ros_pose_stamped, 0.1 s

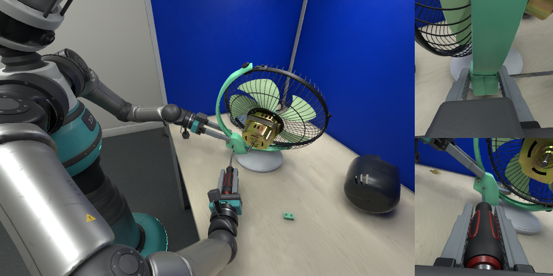R 436 -123 63, 46 89 -1, 87 -44 23, 30. L 496 39 90, 83 -43 -35, -46 -89 0, 38. Camera 256 -515 507, 22 78 -58, 95 -30 -3
right_pose: {position: {x: 0.4364, y: -0.1233, z: 0.0630}, orientation: {x: -0.559, y: -0.439, z: -0.639, w: 0.294}}
right_gripper: {position: 0.0297}
left_pose: {position: {x: 0.4960, y: 0.0385, z: 0.0902}, orientation: {x: 0.798, y: -0.194, z: 0.555, w: 0.133}}
left_gripper: {position: 0.0383}

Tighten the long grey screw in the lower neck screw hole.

right_pose: {position: {x: 0.4394, y: -0.1180, z: 0.0640}, orientation: {x: -0.657, y: -0.268, z: -0.540, w: 0.452}}
right_gripper: {position: 0.0000}
left_pose: {position: {x: 0.4935, y: 0.0347, z: 0.0903}, orientation: {x: 0.797, y: -0.195, z: 0.555, w: 0.136}}
left_gripper: {position: 0.0260}
